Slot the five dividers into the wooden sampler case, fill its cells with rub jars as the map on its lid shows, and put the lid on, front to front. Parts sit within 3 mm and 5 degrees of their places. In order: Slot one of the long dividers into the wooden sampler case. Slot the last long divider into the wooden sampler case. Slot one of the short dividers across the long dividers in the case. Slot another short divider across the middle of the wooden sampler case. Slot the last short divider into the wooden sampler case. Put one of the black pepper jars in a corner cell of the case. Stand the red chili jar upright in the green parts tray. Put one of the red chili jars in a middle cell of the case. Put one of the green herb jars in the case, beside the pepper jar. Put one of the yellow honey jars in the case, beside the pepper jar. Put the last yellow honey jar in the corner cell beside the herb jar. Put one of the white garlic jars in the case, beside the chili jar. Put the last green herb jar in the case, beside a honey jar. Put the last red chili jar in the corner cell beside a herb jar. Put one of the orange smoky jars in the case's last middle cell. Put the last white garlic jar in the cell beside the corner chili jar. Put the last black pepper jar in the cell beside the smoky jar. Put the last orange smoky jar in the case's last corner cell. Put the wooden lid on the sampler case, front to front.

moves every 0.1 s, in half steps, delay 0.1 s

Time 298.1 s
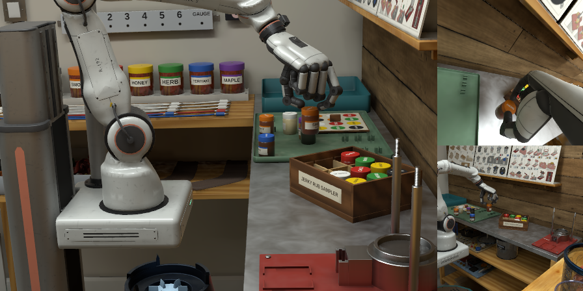C515 R550591650503600500579497439019t524539655i525595657m509564589r486561579l469559572e416515656

R523498398499500496500
R523500400499500496500
R523500400500502498500
R522500404500502498500
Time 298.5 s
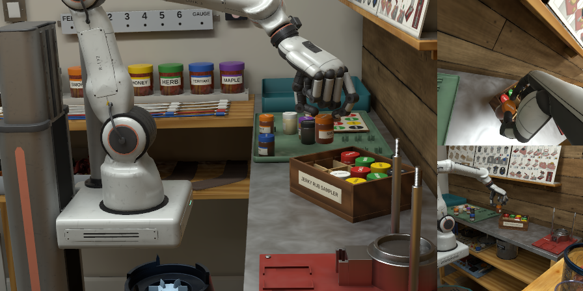C515 R555591628504600502579498439019t524539655i525595657m509564589r486561579l469559572e423514661

R519500416
R517500430
R513500443498502498500
R509502457
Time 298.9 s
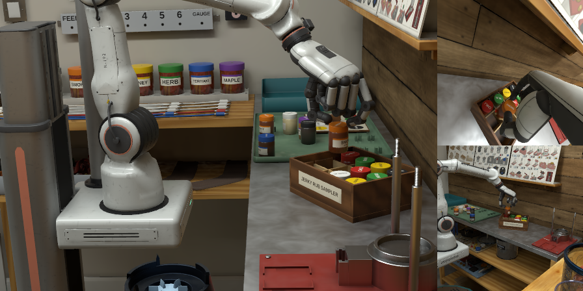C515 R559591613504600503579498439019t524539655i525595657m509564589r486561579l469559572e429513661

R505504472
R504506486498500498500
hold
hold
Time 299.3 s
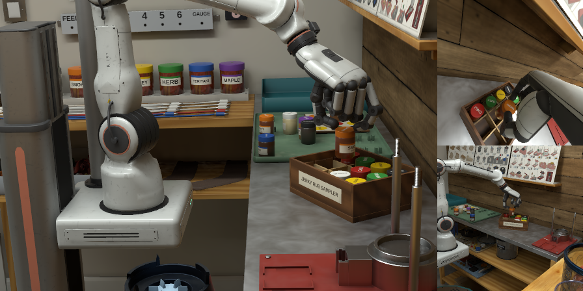C515 R561592606505600503579497439019t524539655i525595657m509564589r486561579l469559572e433513660

hold
hold
hold
hold
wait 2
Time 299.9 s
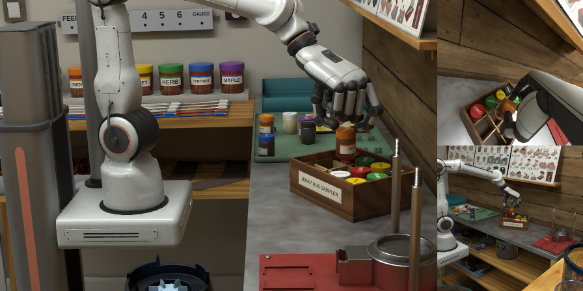C515 R561592606505600502579497439019t524539655i525595657m509564589r486561579l469559572e433513660

R498508500496500501500
R498520500494502501500
R500534502494502501500
R500544502494500501500
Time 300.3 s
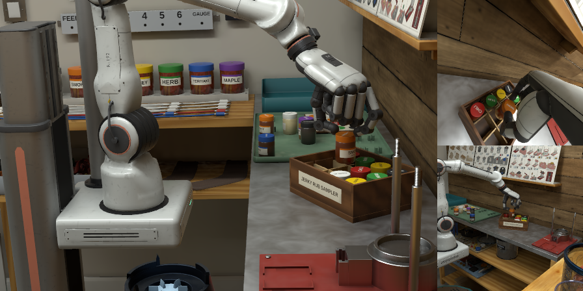C515 R561596606505600499578496438019t524539655i525595657m509564589r486561579l469559572e434512659

R500550500
R498550500498500500500t503521491
R498544500
R498536500
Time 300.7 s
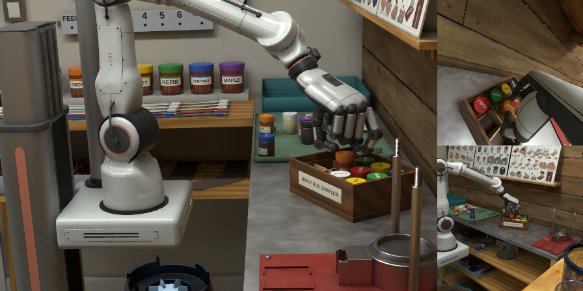C515 R561607606504600497579495438019t525539655i525595657m509564589r486561579l469559572e436512658

R500522500
R498514500
hold
R498504500
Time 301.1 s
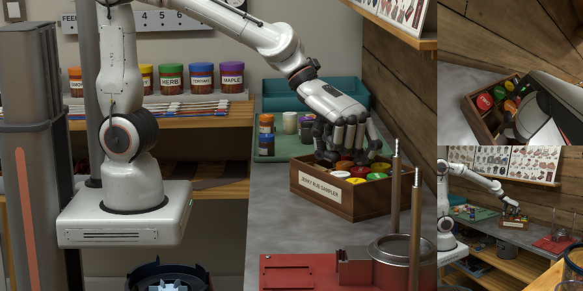C515 R561611606504600497579494438019t525539655i525595657m509564589r486561579l469559572e437512658

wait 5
Rt500511496i501489496
Rt499500500i500499500
Rt500499500i500501500
Rt500498500i500502500
Rt500498500
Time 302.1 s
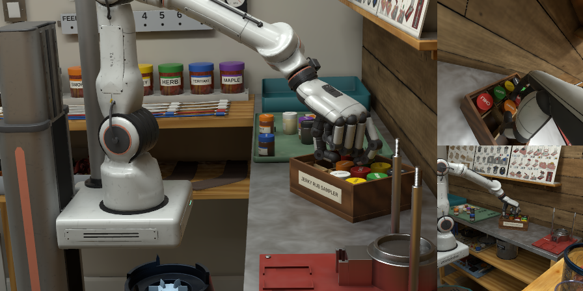C515 R561611606504600497579494438020t525539655i525595657m509564589r486561579l469559572e437512658

hold
R498494500i500501500
R498484500
R498464504500498500500
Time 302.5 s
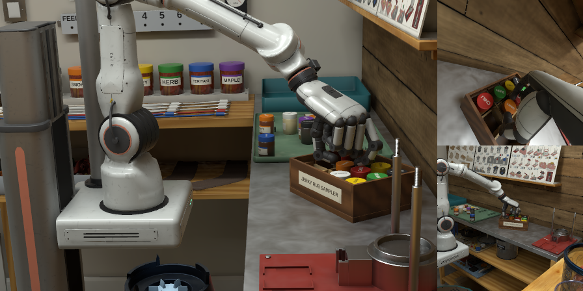C515 R561611606504600497579495438022t525537655i525597657m509564589r486561579l469559572e437512658

R499446510500496500500m500499505r500498503l501498503
R496444534500488500500t499500500m500499508r500499505l500498505
R492460565500478500500i499500500m500499508r500497510l501496506
R489478589502470500500m500500509l501498507
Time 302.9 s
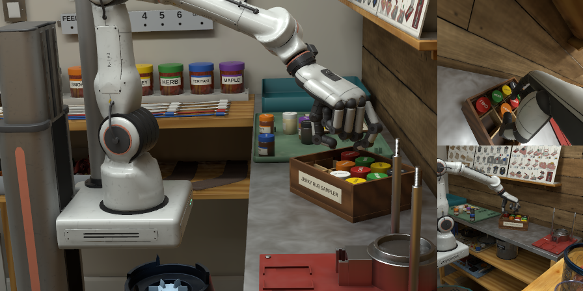C515 R560600611505600496582494444022t524537655i525598657m509563595r486560583l469557576e430513660

R487492599502464500500m500499508r500500505l501500505
R487498603502462500500r500500503l500501504
R487500605502464500500m500500503r500500503l500500503
R487502605504464501500i500499500
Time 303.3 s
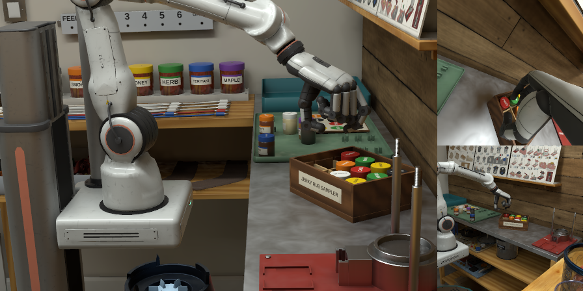C515 R557598633506600497594494467022t524537655i524597657m509562604r486558591l469556582e420514661

R487502603504464502500m500500501r500499502l501500502
R487500603504464501500
R487500605504464501500r500499501
R487502603504464501500
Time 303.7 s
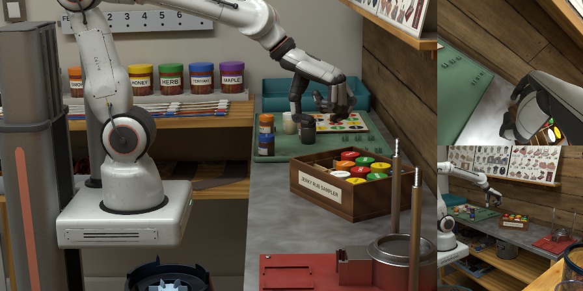C515 R554598655506600498600494493022t524537655i524597657m509562605r486557593l470556585e415515658

R489502603506462501500
R489500603506462501500
R487500603504464501500
R487500605504464501500
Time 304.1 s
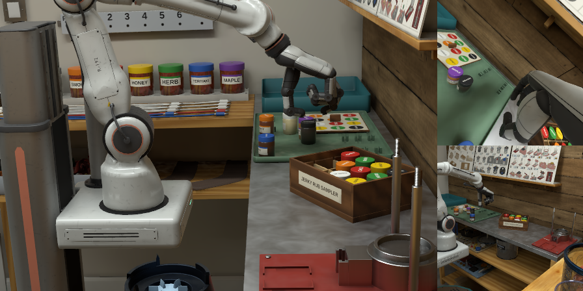C515 R552598678506600499598494520022t524537655i524597657m509562605r486557594l470556585e416515654

R487500603504464501500
R489500601504464501500
R489500603506462501500
R489500605506464501500
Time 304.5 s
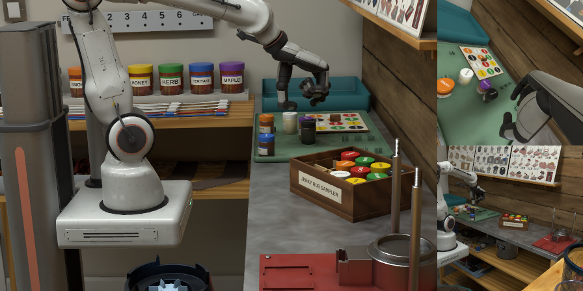C515 R549599697506600500590495542022t524537655i524597657m509562605r486557594l470556585e420515653

R487500603504464501500
R487500601504464501500
R487500599504466501500
R488504591504468501500
